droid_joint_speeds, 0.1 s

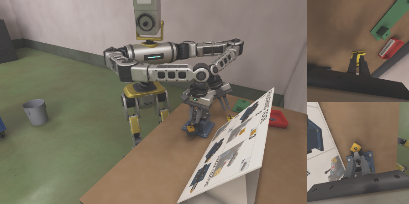R joints 93 0 -86 57 -89 95 -68, 520 28 95, 0 1 -100, -82 -57 0, 17. L joints 106 55 -115 125 -121 86 44, 443 276 55, 43 33 -84, 37 78 50, 9. Torso joints 357. Base. Camera 1029 -357 524, -81 31 -49, 36 93 1

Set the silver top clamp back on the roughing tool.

[-0.03, 0.03, -0.01, 0.01, -0.02, -0.03, -0.07, 1.00, 0.00, 0.00, 0.00, 0.00, 0.00, 0.00, 0.00, 0.91, 0.000, 0.000, 0.000, 0.00]
